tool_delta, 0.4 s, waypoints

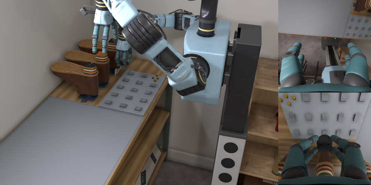R -62 929 1755, -1 100 0, -32 0 -95, 28, tips 19 -22 130, 19 22 130, -19 26 131, -19 -26 131. L -113 604 1293, 0 100 0, 26 0 97, 112, tips 19 66 131, 19 -66 131, -19 -66 131, -19 66 131. Base. Camera 1088, 1 54 84, 100 -2 0

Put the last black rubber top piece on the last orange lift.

R433500434500500501486t500507499i500489497m500486496r500514497 L500500500500500500500 B500500500
